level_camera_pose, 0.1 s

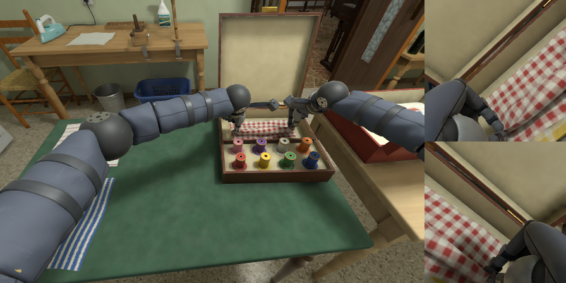R 292 472 550, 0 100 0, -7 0 100, 0, tips 9 42 124, 18 49 125, 6 45 63, -10 43 56, -22 42 51. L 87 472 533, 0 100 0, -9 0 -100, 0, tips 15 -39 123, 17 -53 124, 7 -45 63, -10 -43 56, -22 -42 51. Base. Head 2 45. Camera 1319, 0 71 71, 100 0 0
R573618388500600500493500600000t500500500i500500500m500500500r500500500l500500500 L522618383500600500491500400000t500500500i500500500m500500500r500500500l500500500 B500500500 E500500

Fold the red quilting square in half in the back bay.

R573617388500600501493499600000t507513496i501487495 L522617384500600501491501400000t501486495i501511495
